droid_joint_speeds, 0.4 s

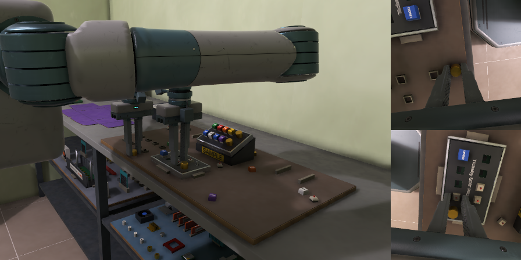R joints 93 20 -101 120 -93 81 10, 463 -25 53, 0 0 -100, 100 0 0, 23. L joints 82 42 -93 137 79 -89 5, 413 167 31, 0 0 -100, -100 0 0, 21. Torso joints 660. Base. Camera -46 -742 397, 59 75 -28, 79 -61 3

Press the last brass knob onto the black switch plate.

[0.10, 0.41, 0.06, 0.00, 0.12, 0.07, -0.28, 0.75, 0.07, 0.00, 0.06, 0.01, 0.12, -0.03, 0.00, 0.91, 0.000, 0.000, 0.000, 0.000]
